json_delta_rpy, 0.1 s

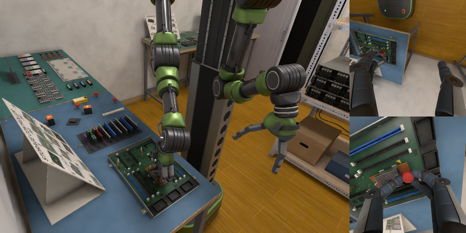R 419 191 58, 4 3 -100, 37 93 4, 16, tips 0 -18 145, 12 16 146, -12 13 146. L 257 430 254, 18 -26 -95, 4 97 -25, 126, tips 0 75 145, 12 -74 147, -12 -74 147. Base. Camera 804 569 702, -61 -55 -57, -70 71 7

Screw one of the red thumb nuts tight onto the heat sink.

{"right": {"position": {"x": 0.9, "y": 0.5, "z": -0.1}, "rotation": {"roll": 0.4, "pitch": 0.3, "yaw": -11.9}, "grip": 0.00}}
